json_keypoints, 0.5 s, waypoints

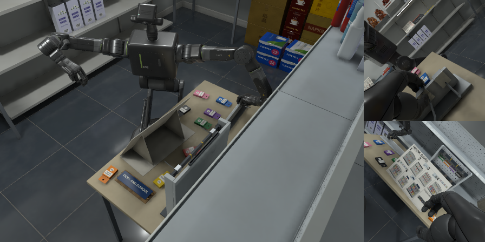R 408 -315 346, 2 8 -100, 27 96 8, 30, tips 15 37 124, 21 83 125, 0 83 126, -9 33 67, -19 34 61. L 146 586 47, -16 -32 -93, 60 72 -35, 10, tips 19 -57 117, 22 -84 125, 3 -80 127, -10 -33 67, -20 -34 60. Base. Camera 1530 378 1279, -69 -9 -71, -13 99 0
{"right": {"points": [405.8, -323.8, 465.7, 401.4, -338.8, 344.1, 415.3, -290.5, 348.1], "thumb": [15.3, 37.2, 124.3], "index": [21.2, 82.7, 125.4], "middle": [-0.1, 82.6, 126.0], "ring": [-8.7, 32.6, 67.2], "little": [-19.3, 34.2, 60.6]}, "left": {"points": [165.9, 624.9, 159.1, 155.4, 596.8, 41.9, 137.5, 575.5, 52.4], "thumb": [19.0, -57.5, 117.0], "index": [21.8, -84.5, 125.1], "middle": [3.4, -80.1, 126.8], "ring": [-9.5, -32.6, 67.1], "little": [-20.0, -34.1, 60.2]}, "base": [0.0, 0.0, 0.000]}

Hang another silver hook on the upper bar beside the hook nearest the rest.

{"right": {"points": [405.7, -324.2, 465.6, 401.3, -339.0, 344.0, 415.2, -290.7, 348.1], "thumb": [15.1, 37.7, 124.4], "index": [22.9, 82.4, 125.4], "middle": [-0.1, 82.7, 126.1], "ring": [-8.9, 32.3, 67.9], "little": [-18.6, 34.3, 60.4]}, "left": {"points": [183.7, 614.0, 205.8, 170.3, 581.2, 90.7, 158.2, 567.0, 97.9], "thumb": [19.4, -75.0, 105.0], "index": [21.7, -73.8, 124.4], "middle": [3.7, -73.0, 125.9], "ring": [-9.8, -32.4, 66.8], "little": [-19.5, -35.0, 60.5]}, "base": [0.2, -0.2, 0.000]}
